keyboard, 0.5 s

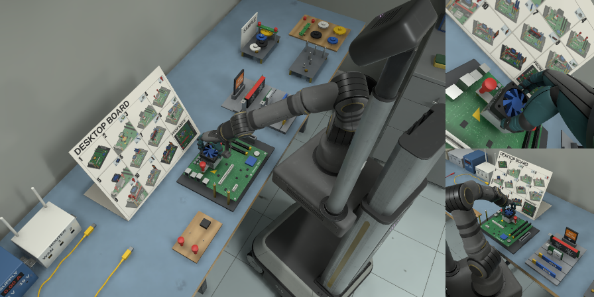R -42 1074 809, 0 100 0, -86 0 51, 52, tips 12 7 105, 19 72 105, 5 72 105. Base. Camera 1157, 0 79 61, 100 0 0

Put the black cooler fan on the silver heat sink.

> f13 x15
